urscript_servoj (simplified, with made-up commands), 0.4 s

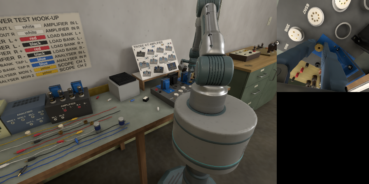R joints 61 47 103 7 28 18, 315 -476 54, 6 0 -100, 99 10 6, 22. Torso joints 253. Base. Camera -122 610 589, 61 -62 -49, -74 -67 -7
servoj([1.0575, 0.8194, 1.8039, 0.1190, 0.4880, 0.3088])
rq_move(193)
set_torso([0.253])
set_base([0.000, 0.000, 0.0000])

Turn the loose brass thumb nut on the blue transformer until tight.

servoj([1.0506, 0.8127, 1.8233, 0.0304, 0.4288, 1.2596])
rq_move(222)
set_base([0.000, 0.000, -0.0002])
